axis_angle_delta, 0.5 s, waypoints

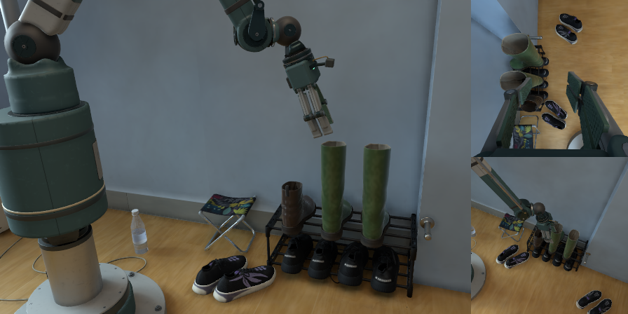R 815 -243 675, 32 -18 -93, -70 -70 -10, 86. Camera 133 -1258 1002, 33 88 -33, 93 -37 -6

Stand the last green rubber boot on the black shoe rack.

position: 0.0 0.0 0.0; rotation: -0.83 0.51 -0.22 0.4; gripper: 12.0
